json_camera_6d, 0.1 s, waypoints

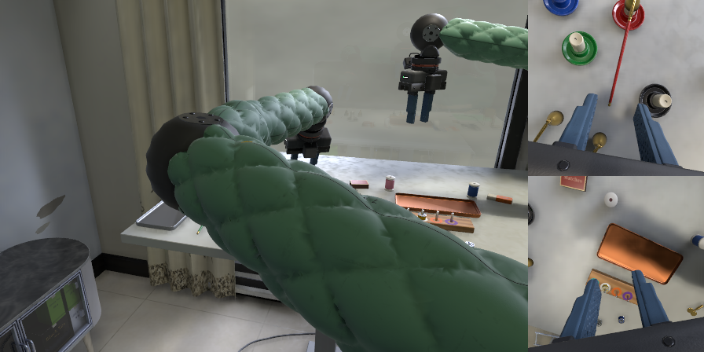R 403 -152 983, 1 93 36, 93 -14 33, 34. L 106 -25 1026, -5 68 73, 99 -6 12, 40. Camera 457, -1 -93 -36
{"right": {"position": [0.403, -0.152, 0.983], "rotation": [-0.358, -0.335, 0.871, 0.934, -0.138, 0.331], "gripper": 0.034}, "left": {"position": [0.106, -0.025, 1.026], "rotation": [-0.124, -0.734, 0.668, 0.991, -0.060, 0.118], "gripper": 0.040}}

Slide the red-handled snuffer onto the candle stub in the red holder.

{"right": {"position": [0.402, -0.153, 0.983], "rotation": [-0.357, -0.335, 0.872, 0.934, -0.131, 0.332], "gripper": 0.034}, "left": {"position": [0.107, -0.038, 1.001], "rotation": [-0.124, -0.727, 0.675, 0.991, -0.061, 0.117], "gripper": 0.040}}
